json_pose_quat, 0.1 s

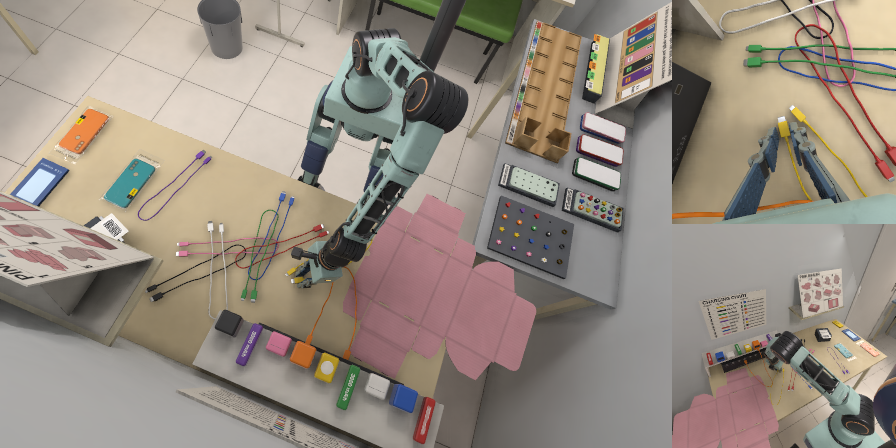R 562 20 24, 17 -31 -94, -86 -51 1, 22. Base. Camera 819 102 1105, -38 -4 -92, -34 93 10
{"arm": {"position": [0.562, 0.020, 0.024], "rotation": [0.092, 0.854, -0.489, 0.153], "gripper": 0.022}, "base": [0.000, 0.000, 0.000]}

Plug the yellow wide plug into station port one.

{"arm": {"position": [0.561, 0.020, 0.024], "gripper": 0.000}}
